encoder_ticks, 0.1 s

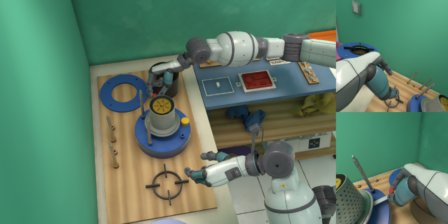R joints 55 52 -19 91 56 -51 55, 849 -431 915, 30 57 -77, 88 -47 0, 1, tips 22 45 152, 24 76 154, 9 56 79. L joints 67 20 -39 126 7 -95 104, 734 -14 1078, 49 -59 -64, -77 -64 0, 31, tips 21 -23 153, 22 -94 155, 9 -55 93. Torso joints 441. Base. Camera 852 490 2049, -3 -59 -81, -100 7 -1
2669,2645,1833,3088,2688,1473,2672,1,22,45,152,24,76,154,9,56,79,2813,2276,1607,3477,2126,964,3228,31,21,-23,153,22,-94,155,9,-55,93,441,0,0,2048

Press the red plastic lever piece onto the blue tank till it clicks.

2670,2647,1832,3085,2699,1474,2660,0,22,44,152,25,76,154,9,56,79,2813,2277,1607,3478,2125,964,3229,31,21,-22,153,22,-94,155,9,-55,93,441,0,0,2048
